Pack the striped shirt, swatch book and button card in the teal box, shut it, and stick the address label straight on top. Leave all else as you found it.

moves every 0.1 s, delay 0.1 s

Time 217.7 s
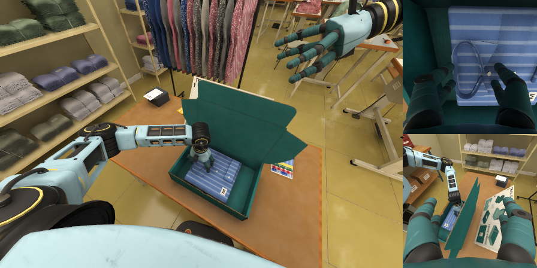C552 R553537340416553512515502599111t519434631i519566631m481566631r481434631e608548268 L499648324499600501587501451070t519551635i519465634m481465634r481550635e424583309 E514552

hold
hold
Li500510499
hold
L499502499t500497500i500507499m500507499r500491501
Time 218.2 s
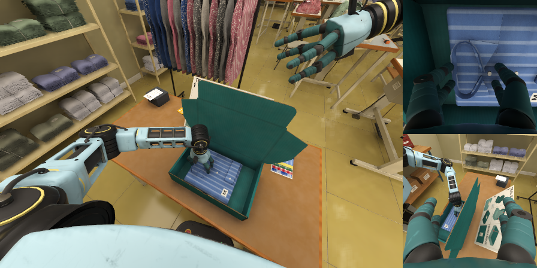C552 R553537340416553512515502599111t519434631i519566631m481566631r481434631e608548268 L499650324500600501587500451073t519552635i519463633m481463633r481552634e424584308 E514552

Lt500499500i500502500m500502500r500498500
L499501499500500501500t500501500i500499500m500499500r500502500
Lt500502501i500496500m500496500r500503501
Lt500503501i500491500m500491500r500504501
L499501499t500507499i500476498m500475498r500507499
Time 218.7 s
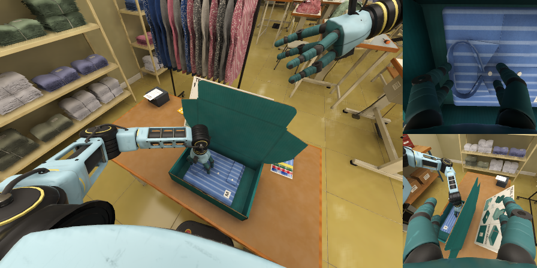C552 R553537340416553512515502599111t519434631i519566631m481566631r481434631e608548268 L498651324500600501587501451082t519556634i519458633m481458633r481556634e424584308 E514552

Lt500509497i500472496m500473496r500509497
Lt500510496i500475495m500477496r500510496
Lt500510496i500492498m500493498r500510496
Lt500502499i500503501m500503501r500503499
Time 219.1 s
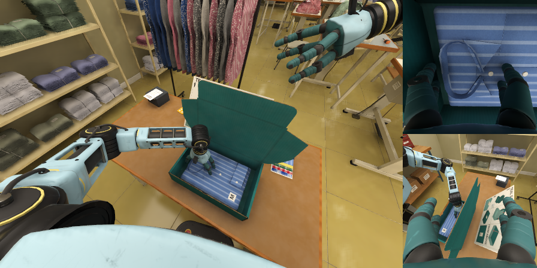C552 R553537340416553512515502599111t519434631i519566631m481566631r481434631e608548268 L498651324500600501587501451112t519566632i519431630m481432630r481565632e424584308 E514552

Lt500491503i500517505m500517505r500487504
Lt500497501i500503501m500502501r500497501
Lt500494501i500507502m500507502r500491502
Lt500490502i500516503m500516503r500483503
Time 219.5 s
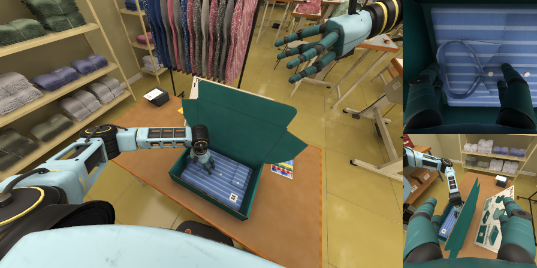C552 R553537340416553512515502599111t519434631i519566631m481566631r481434631e608548268 L498651324500600501587501451109t519563632i519438633m481438633r481563633e424584308 E514552

Lt500483503i500526504m500526504r500473504
Lt500488503i500521504m500521504r500479504
Lt500496501i500509502m500510502r500490502
R503500500502501499500 L500500499500500500500t500500501i500503501m500504501r500496501
R509500501505503498500 Lt500502500i500499500m500499500r500499501
